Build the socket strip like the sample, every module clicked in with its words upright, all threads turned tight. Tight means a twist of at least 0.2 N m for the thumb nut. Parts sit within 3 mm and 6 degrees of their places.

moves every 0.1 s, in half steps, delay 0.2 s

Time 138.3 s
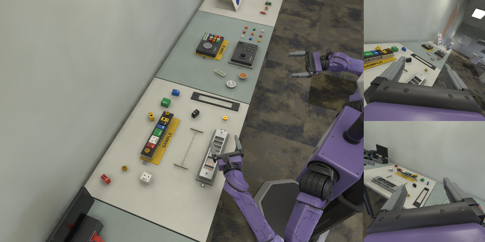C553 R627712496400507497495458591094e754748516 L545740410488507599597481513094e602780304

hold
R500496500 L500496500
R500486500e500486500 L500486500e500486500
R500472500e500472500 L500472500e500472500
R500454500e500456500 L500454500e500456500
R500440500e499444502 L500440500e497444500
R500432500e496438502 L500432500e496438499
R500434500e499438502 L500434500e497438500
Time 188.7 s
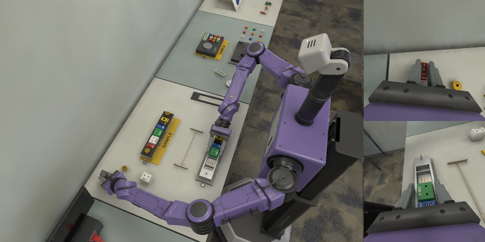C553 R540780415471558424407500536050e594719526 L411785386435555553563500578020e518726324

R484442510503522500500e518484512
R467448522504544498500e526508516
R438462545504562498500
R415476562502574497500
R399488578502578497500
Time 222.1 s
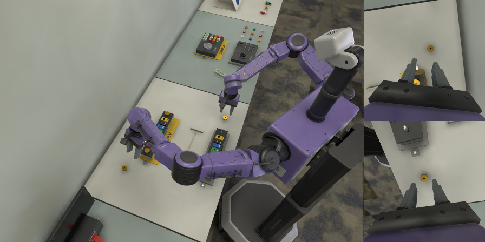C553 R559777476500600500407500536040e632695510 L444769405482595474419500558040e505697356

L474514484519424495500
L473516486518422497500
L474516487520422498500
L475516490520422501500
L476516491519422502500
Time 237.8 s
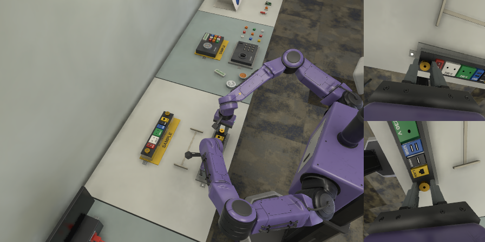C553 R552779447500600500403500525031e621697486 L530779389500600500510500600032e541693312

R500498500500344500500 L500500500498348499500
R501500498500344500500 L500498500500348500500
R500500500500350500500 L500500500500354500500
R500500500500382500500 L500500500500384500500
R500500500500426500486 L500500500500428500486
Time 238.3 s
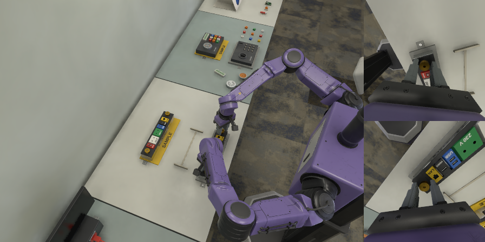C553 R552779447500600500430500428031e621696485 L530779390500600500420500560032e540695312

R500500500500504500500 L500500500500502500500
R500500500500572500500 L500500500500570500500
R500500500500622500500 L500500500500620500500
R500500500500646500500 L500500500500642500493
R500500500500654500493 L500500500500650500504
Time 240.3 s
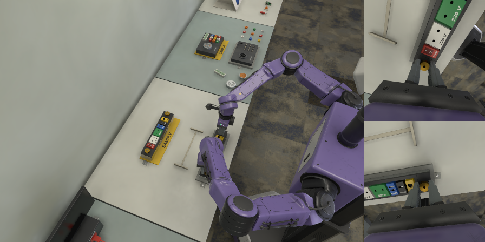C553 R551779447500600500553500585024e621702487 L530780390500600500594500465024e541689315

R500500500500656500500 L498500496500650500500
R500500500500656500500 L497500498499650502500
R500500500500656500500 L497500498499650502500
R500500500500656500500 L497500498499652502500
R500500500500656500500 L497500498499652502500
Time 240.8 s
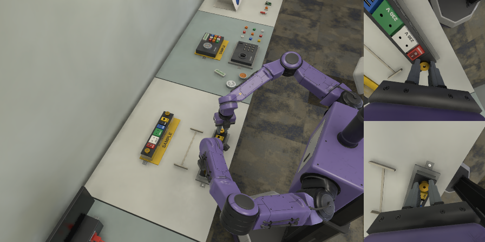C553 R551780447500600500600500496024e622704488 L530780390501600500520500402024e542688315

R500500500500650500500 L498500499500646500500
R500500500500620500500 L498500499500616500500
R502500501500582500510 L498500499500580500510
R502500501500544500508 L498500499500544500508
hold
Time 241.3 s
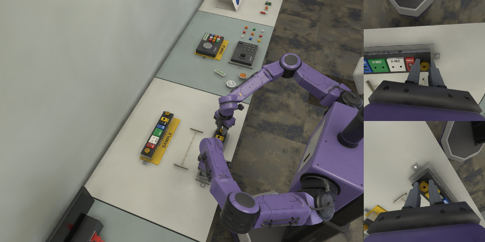C553 R551780447500600500554500416025e622707489 L530780390500600500433500426027e542687316

R501500498
hold
hold
hold
R500500500500454500500 L500500500500454500500
R500500500500406500500 L500500500500408500500
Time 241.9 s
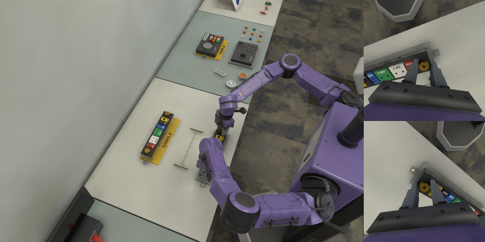C553 R552780447500600500542500409032e622708489 L530780390500600500423500436032e542687316

R500500500500366500500 L500500500500370500500
R500500500500350500500 L500500500500356500500
R500500500500346500500 L502500501500352500500
R500500500500346500500 L502500501500350500500
R500498500500346500500 L502500501500348500500
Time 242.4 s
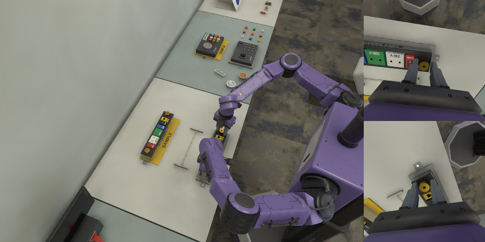C553 R552780447500600500590500456032e622705489 L530780390500600500478500402032e542688315

R500500500500344500500 L500500500500348500500
R500500500500344500500 L500500500500348500500
R500500500500344500500 L500500500500348500500
R500500500500344500500 L500500500500348500500
R500498500500344500500 L500498500500348500500
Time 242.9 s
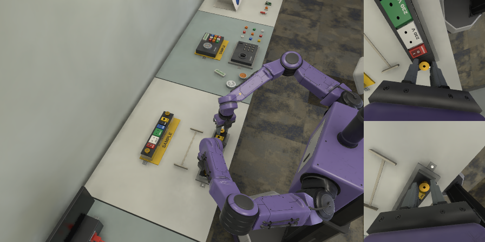C553 R552780447500600500583500555032e621702487 L530780390500600500572500430032e541689315

R500498500500344500500 L501498498500348500500
R500500500500344500500 L501500498500348500500
R500500500500344500500 L501500498500348500500
R500500500499344502500 L500500500500350500500
R500500500500344500500 L500500500500350500500
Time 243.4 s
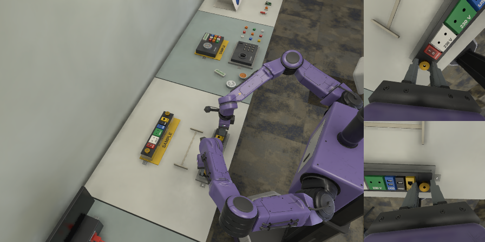C553 R551780447500600500494500600032e621699486 L530780390500600500597500525032e541691314

R502500501500344500500 L500500500500350500500
R500500500500344500500 L500500500500348500500
R500500500498344499500 L500500500500348500500
R500500500498344499500 L502500501500348500500
R500500500500344500500 L502500501500348500500
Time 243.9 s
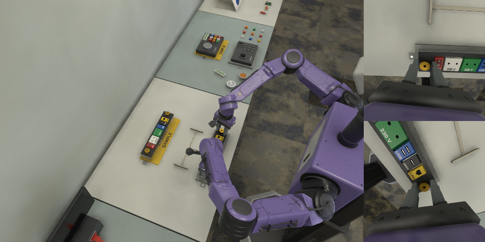C553 R551780447500600500410500544032e621698486 L530780390500600500530500595032e541692313

R500498500500344500500 L500500500500348500500
R501498498500344500500 L500500500498348499500
R501500498500344500500 L500500500498348499500
R500500500500350500500 L500500500500354500500
R500500500500382500500 L500500500500384500500
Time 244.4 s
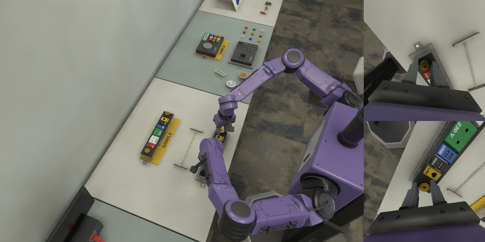C553 R551780447500600500417500444032e621696485 L530780390500600500434500575032e540694312

R502500501500426500486 L500500500500428500486
R500500500500502500500 L500500500500502500500
R500500500500572500500 L500500500500570500500
R500500500500622500500 L500500500500620500500
R500500500500646500500 L500500500500642500500
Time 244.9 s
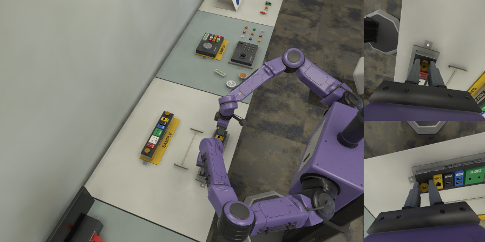C553 R551780447500600500459500409024e621696485 L530780390500600500405500531024e540695312

R500500500500654500493 L500500500500648500493
R500500500500656500504 L501500498500650500504
R500500500500656500500 L501500498500652500500
R500500500500656500500 L501500498500652500500
R500500500500656500500 L501500498500652500500
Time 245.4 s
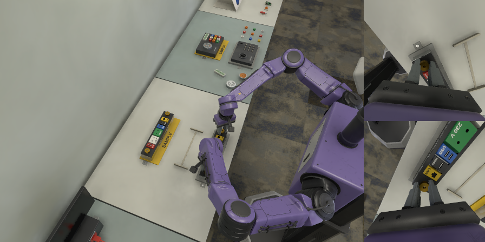C553 R551780447500600500402500482024e621697485 L530780390500600500468500595024e541693313

R500500500500656500500 L501500498500652500500
R500500500500656500500 L501500498500652500500
R500500500500656500500 L501500498500652500500
R500500500500656500500 L501500498500652500500
R502500501500656500500 L501500498500652500500
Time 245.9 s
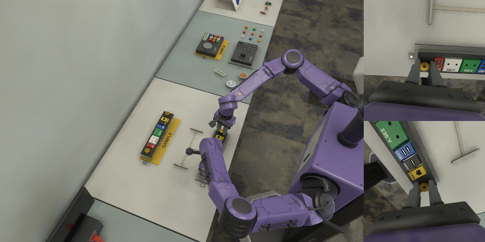C553 R551780447500600500436500577024e621699486 L530780390500600500564500576024e541691314

R501500498500656500500 L500500497500652500500
R501500498500656500500 L500500497500650500500
R501500498500656500500 L500500497500650500500
R500500500500656500500 L500500497500652500500
R500500500500656500500 L500500497500652500500
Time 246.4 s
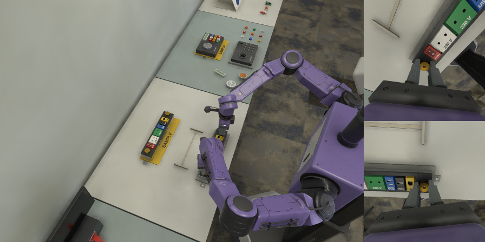C553 R551780447500600500534500594024e621701487 L530780390500600500599500485024e541689314

R500500500500656500500 L500500497500652500500
R500500500500656500500 L500500497499652502500
R500500500500656500500 L500500497499652502500
R500500500500656500500 L498500499499652502500
R500500500500656500500 L498500499500652500500
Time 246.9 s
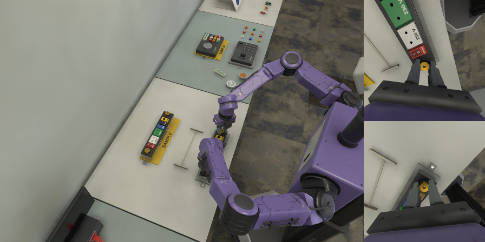C553 R551780447500600500598500517024e622704488 L530780390500600500539500408024e542688315

R500500500500656500500 L498500499500652500500
R500500500500650500500 L498500499500646500500
R500500500500620500500 L498500499500616500500
R500500500500582500510 L498500499500578500510
R500500500500544500508 L498500499500542500508
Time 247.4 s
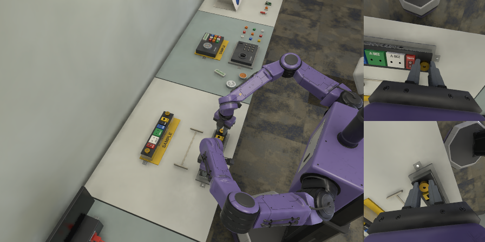C553 R551780447500600500565500424024e622707489 L530780390500600500443500418024e542687316

hold
hold
hold
hold
R501500498500454500500 L500500500500456500500
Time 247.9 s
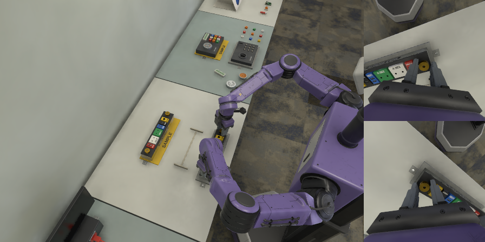C553 R551780447500600500542500409032e622708489 L530780390500600500424500435032e542687316

R501500498500408500500 L500500500500410500500
R501500498500366500500 L500500500500370500500
R500500500500350500500 L500500500500354500500
R500500500500346500500 L502500501500350500500
R499500502500346500500 L502500501500350500500
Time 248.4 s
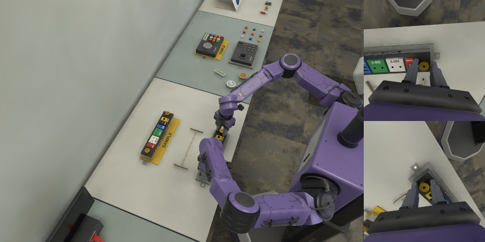C553 R552780447500600500578500438032e622706489 L530780390500600500459500409032e542687316

R500500500500346500500 L502500501500350500500
R502500501500344500500 L501500498500348500500
R500498500500344500500 L501500498500348500500
R500498500500344500500 L501500498500348500500
R500500500500344500500 L500500500500348500500
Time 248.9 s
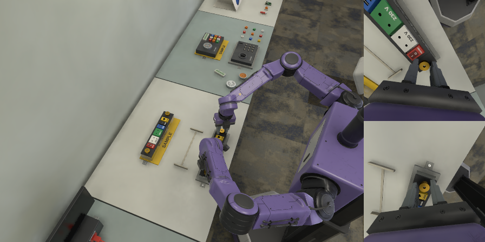C553 R551780447500600500593500536032e622702488 L530780390500600500556500417032e541689315

R500500500500344500500 L500500500500348500500
R500500500500344500500 L500498500500348500500
R501500498500344500500 L500498500500348500500
R500500500500344500500 L500500500500350500500
R500500500500344500500 L500500500500350500500
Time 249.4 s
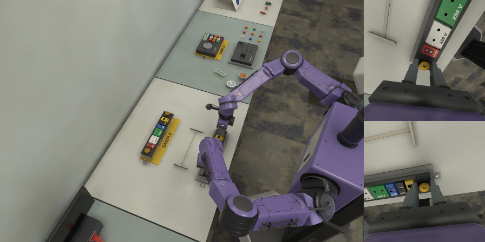C553 R551780447500600500515500599032e621700486 L530780390500600500600500505032e541690314

R500500500500344500500 L500500500500350500500
R500500500500344500500 L500500500500348500500
R500500500498344499500 L500500500500348500500
R502500501498344499500 L500500500500348500500
R500498500498344499500 L500500500500348500500
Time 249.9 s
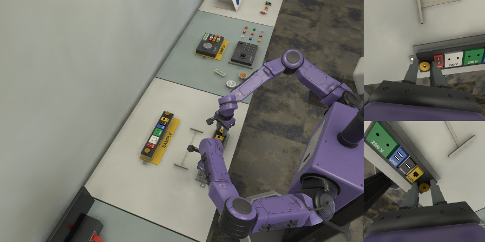C553 R551780447500600500422499562032e621698486 L530780390500600500549499587032e541692313

R500498500500344500500 L502500501500348500500
R500498500500344500500 L502500501500348500500
R500500500500344500500 L500500500498348499500
R500500500500344500500 L501500498498348499500
R500500500500350500500 L500500500500354500500
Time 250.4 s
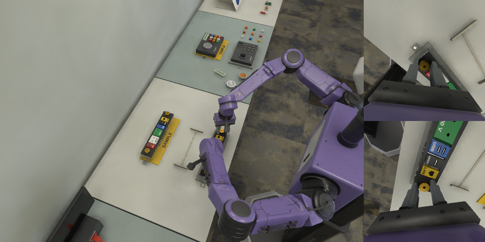C553 R551780447500600500407500463032e621697485 L530780390500600500451499587032e540694312

R500500500500382500500 L500500500500384500500
R502500501500426500486 L500500500500428500486
R500500500500502500500 L500500500500502500500
R500500500500572500500 L500500500500570500500
R500500500500622500500 L500500500500620500500
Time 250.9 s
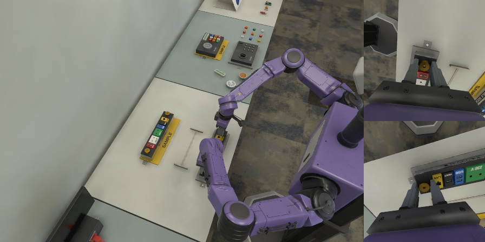C553 R551780447500600500463500407024e621696485 L530780390500600500403500526024e540696312

R500500500500646500494 L500500500500642500500
R500500500500654500500 L500500500500650500493
R500500500500656500500 L501500498500650500504
R500500500500656500500 L501500498500652500500
R500500500500656500500 L501500498500652500500
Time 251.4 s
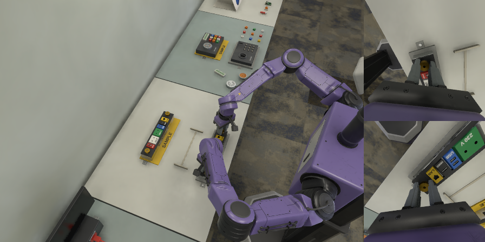C553 R551780447500600500407500462023e621697485 L530780390500600500450500587024e540694313

R501500498500656500500 L501500498500652500500
R501500498500656500500 L501500498500652500500
R501500498500656500500 L501500498500650500500
R500500500500656500500 L501500498500652500500
R500500500500656500500 L501500498500652500500
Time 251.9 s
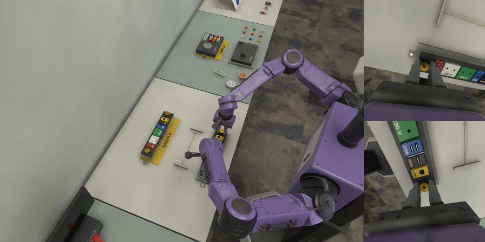C553 R551780447500600500421500562023e621699486 L530780390500600500548500588024e541691314

R500500500500656500500 L500500497500652500500
R500500500500656500500 L500500497500652500500
R500500500500656500500 L500500497500652500500
R500500500500656500500 L500500497500652500500
R500500500500656500500 L500500497500650500500
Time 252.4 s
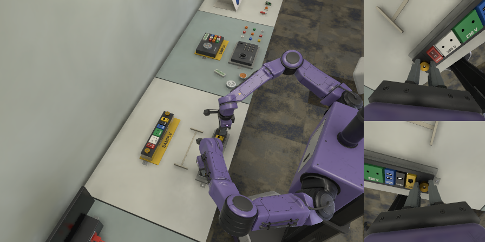C553 R551780447500600500514500599023e621701487 L530780390500600500600500505024e541690315

R500500500500656500500 L500500497500650500500
R500500500500656500500 L500500497500650500500
R500500500500656500500 L500500497500652500500
R501500498500656500500 L500500497500652500500
R501500498500656500500 L498500499500652500500
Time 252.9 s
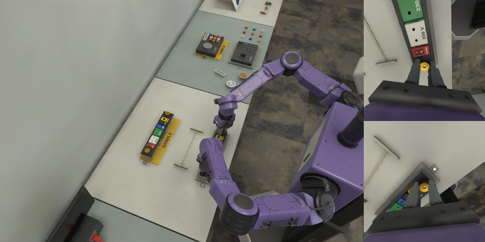C553 R551780447500600500593500537023e622703488 L530780390500600500557500418024e541688315

R501500498500656500500 L498500499500652500500
R500500500500656500500 L498500499502652501500
R500500500500650500500 L498500499502646501500
R500500500500620500500 L498500499502616501500
R500500500500582500510 L498500499500580500510
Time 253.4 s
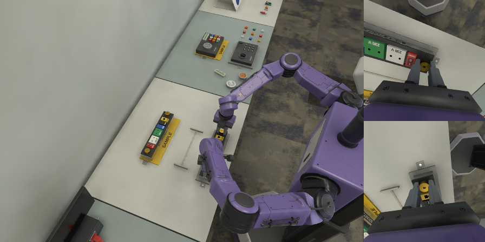C553 R552780447500600500579500438023e622706489 L530780390501600500460500408024e542687316

R500500500500544500509 L498500499500544500508
hold
hold
hold
hold
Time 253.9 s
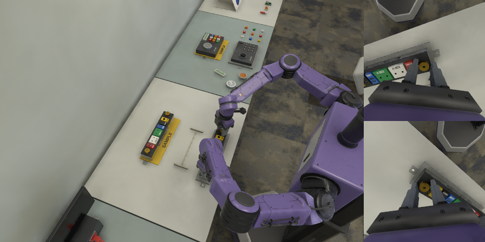C553 R551780447500600500543500409032e622708489 L530780390500600500424500435032e542687316

R500500500500454500500 L502500501500454500500
R500500500500406500500 L500500500500408500500
R500500500500366500500 L500500500500370500500
R500500500500352500500 L500500500500356500500
R501500498500346500500 L500500500500350500500
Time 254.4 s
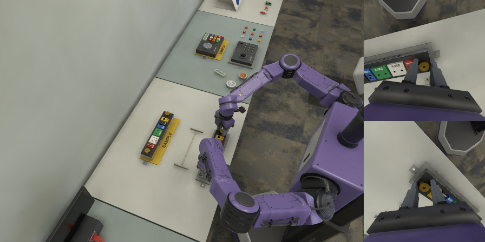C553 R551780447500600500565500424032e622706489 L530780390500600500443500418032e542687316

R500500500500344500500 L500500500500348500500
R500500500500344500500 L500500500500348500500
R500500500500344500500 L500500500500348500500
R500498500500344500500 L500500500500350500500
R502500501500344500500 L501500498500350500500
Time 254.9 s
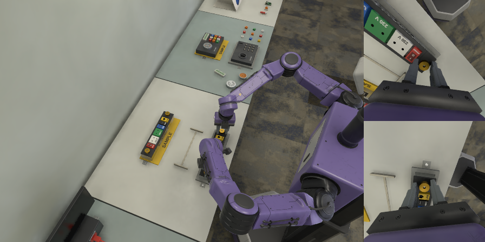C553 R551780447500600500599500517032e622703488 L530780390500600500539500408032e541689315

R500500500500344500500 L501500498500348500500
R500500500500344500500 L502498501500348500500
R500500500500344500500 L502498501500348500500
R500500500500344500500 L500500500500348500500
R500500500500344500500 L500500500500348500500
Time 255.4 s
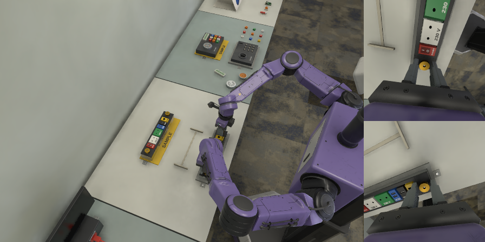C553 R551780447500600500535500594032e621701487 L530780390500600500599500484032e541690314

R502500501500344500500 L500500500500348500500
R500498500500344500500 L500500500500348500500
R500498500500344500500 L500500500500350500500
R500500500500344500500 L500500500500350500500
R501500498500344500500 L500500500500348500500
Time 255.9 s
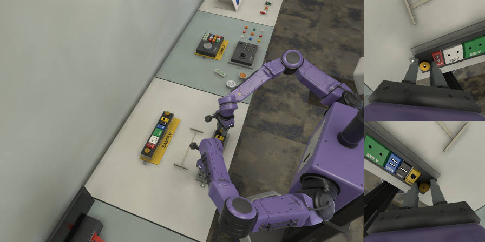C553 R551780447500600500436500577032e621698486 L530780390500600500565500576032e541692313

R501500498498344499500 L500500500500348500500
R500500500498344499500 L500500500500348500500
R500500500500344500500 L500500500500348500500
R500500500500346500500 L501500498500348500500
R500500500500344500500 L503500500500348500500
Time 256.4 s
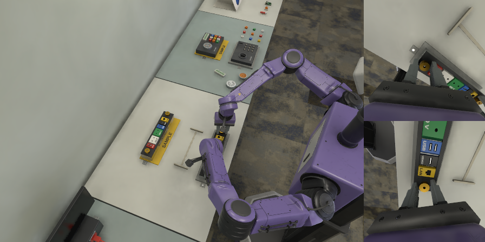C553 R552780447500600500402500483032e621697485 L530780390500600500469500595032e540694312

R502500501500350500500 L502498501500354500500
R502500501500382500500 L500500500500384500500
R500500500500426500483 L500500500500428500483
R500498500500502500500 L500500500500502500500
R500498500500570500500 L500500500500568500500
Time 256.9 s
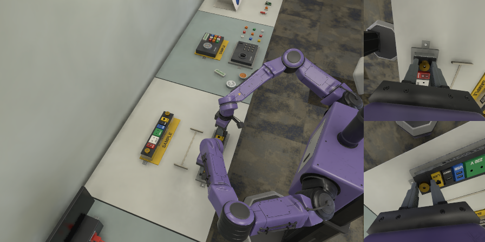C553 R552780447500600500458500409032e621696485 L530780390500600500405500531032e540696312

R500498500500620500500 L500500500500616500500
R500498500500642500500 L500500500500638500500
R500498500500650500500 L500500500500646500500
R500498500500652500490 L500500500500648500500
R500498500500652500500 L501500498500648500500
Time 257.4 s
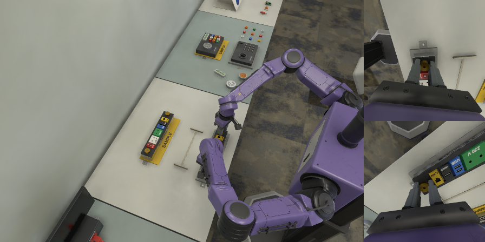C553 R552780447500600500418500443023e621697485 L530780390500600500432500574024e540694312

R500498500500652500500 L501500498500648500500
R500498500500654500500 L501500498500648500500
R500498500500654500500 L501500498499648502500
R501498498500654500500 L501498498499648502500
R501498498500652500500 L501498498499648502500
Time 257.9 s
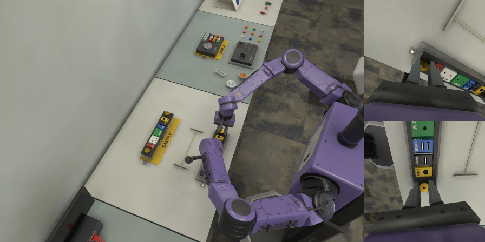C553 R551781447500600500409500540023e621698486 L530780390500600500525500597024e541692313

R501498498500652500500 L501498498500648500500
R500498500500652500500 L500498497500648500500
R500498500500654500500 L500498497499648502500
R500498500500654500500 L500498497499648502500
R500498500500654500500 L500498497499648502500
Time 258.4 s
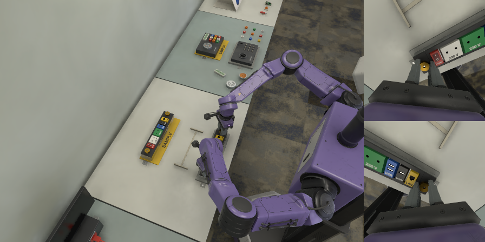C553 R551781447500600500487500599023e621700487 L530780390500600500595500532023e541690314

R500498500500652500500 L500498497499648502500
R500498500500652500500 L500498497500648500500
R500498500500652500500 L498498496500648500500
R501498498500652500500 L498498496500648500500
R501498498500654500500 L497498498499648502500
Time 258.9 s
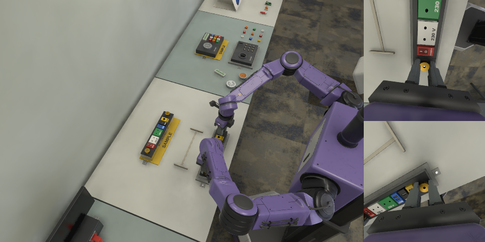C553 R551781447500600500578500562023e621702487 L530780390500600500578500438023e541689315

R501498498500654500500 L497498498499648502500
R500498500500648500500 L497498498500642503500
R500498500500616500500 L498498499500614500500
R500498500500580500500 L500498497500578500500
R500498500500546500500 L501498498500544500500
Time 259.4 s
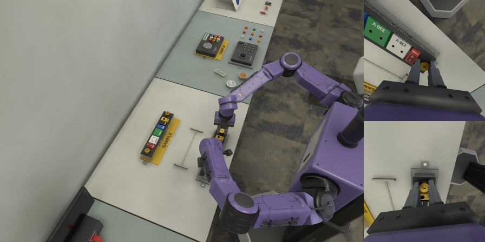C553 R551781447500600500594500467023e622705488 L530781390500600500492500400023e542688316

hold
hold
hold
hold
R498498499500502500527 L500498497500504500527
